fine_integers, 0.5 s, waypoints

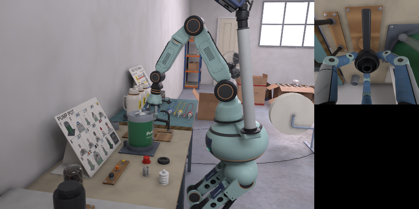R 366 -125 132, 12 -6 -99, 67 74 4, 49, tips 0 -32 146, 29 17 146, -28 17 146. Base. Camera 319 1403 582, 1 -97 -24, -100 -2 2
36576,-12472,13200,10845,28119,-149,4931,0,-3194,14592,2893,1707,14585,-2784,1663,14588,0,0,0

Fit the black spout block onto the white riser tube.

38066,-8009,22420,10490,25110,837,3432,0,-591,13447,-294,-168,12844,380,-236,12829,7,6,1
